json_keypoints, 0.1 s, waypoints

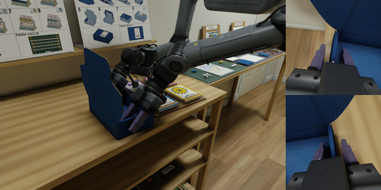R 578 -189 40, 69 -3 -73, -5 -100 1, 42. L 591 21 43, 67 -3 -74, -5 -100 0, 42. Base. Camera 913 476 423, -57 -69 -44, -78 62 3
{"right": {"points": [495.7, -184.9, 126.7, 579.4, -158.3, 39.3, 576.6, -219.8, 39.7]}, "left": {"points": [510.1, 24.7, 131.2, 589.5, -9.8, 42.6, 592.4, 51.8, 42.7]}, "base": [0.0, 0.0, 0.000]}

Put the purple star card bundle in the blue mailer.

{"right": {"points": [495.2, -184.2, 126.1, 579.7, -158.3, 39.3, 576.8, -219.8, 39.9]}, "left": {"points": [509.5, 24.5, 129.9, 589.6, -9.8, 41.8, 592.4, 51.8, 42.0]}, "base": [-0.2, 0.0, 0.000]}
